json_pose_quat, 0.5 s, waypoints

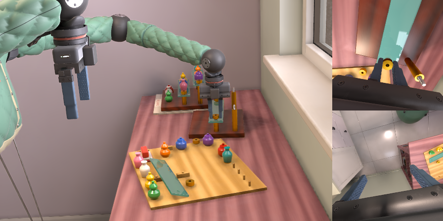R 524 -526 1180, 0 0 -100, 0 100 0, 110. L 828 317 847, 0 0 -100, 100 -4 0, 24. Base. Camera 755 -1461 1463, -6 95 -31, 100 4 -7
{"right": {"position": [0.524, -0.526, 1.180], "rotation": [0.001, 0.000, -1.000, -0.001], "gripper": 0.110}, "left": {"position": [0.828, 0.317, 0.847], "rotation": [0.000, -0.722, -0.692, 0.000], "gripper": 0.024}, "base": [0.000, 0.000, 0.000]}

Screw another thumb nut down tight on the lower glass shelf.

{"left": {"position": [0.829, 0.317, 0.846], "rotation": [0.001, -0.978, -0.206, 0.000], "gripper": 0.014}}
